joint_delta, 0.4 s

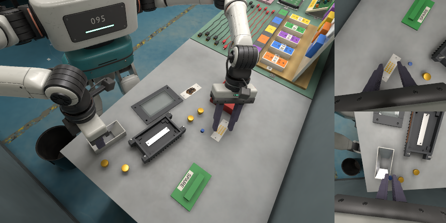R joints 114 35 -103 94 -71 89 -43, 474 -162 73, 0 0 -100, 99 16 0, 12. L joints 110 40 -113 79 -76 65 7, 616 235 33, 29 -15 -95, -48 -88 -1, 46. Torso joints 202. Base. Camera 763 -142 613, -43 34 -84, 53 85 7

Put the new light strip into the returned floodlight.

R500500500500500500500488 L451357532250559704054500
